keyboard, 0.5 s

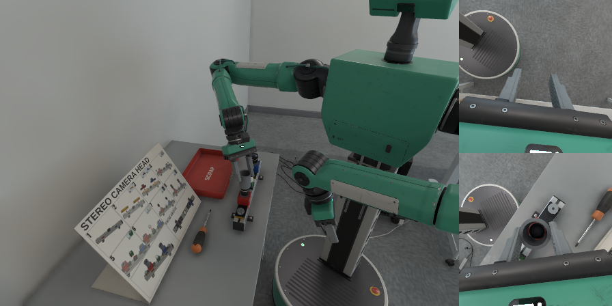R 51 560 730, 21 90 -38, -86 -1 -50, 44. L 278 559 483, 40 91 -12, -28 0 -96, 45. Base. Camera 744, 0 54 84, 100 1 0

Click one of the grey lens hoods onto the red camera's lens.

R> f27 x10
